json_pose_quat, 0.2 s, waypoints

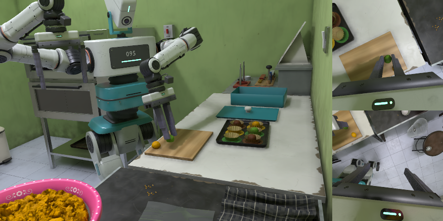R 358 -362 293, 0 0 -100, 0 -100 0, 128. L 520 -58 67, 28 7 -96, 26 -97 0, 29. Base. Camera 1327 -592 438, -81 52 -28, 56 83 -7
{"right": {"position": [0.358, -0.362, 0.293], "rotation": [0.000, -1.000, 0.000, 0.001], "gripper": 0.128}, "left": {"position": [0.520, -0.058, 0.067], "rotation": [0.018, -0.981, -0.127, -0.147], "gripper": 0.029}, "base": [0.000, 0.000, 0.000]}

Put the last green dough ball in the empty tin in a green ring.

{"left": {"position": [0.520, -0.058, 0.068], "rotation": [0.019, -0.981, -0.127, -0.146], "gripper": 0.028}}
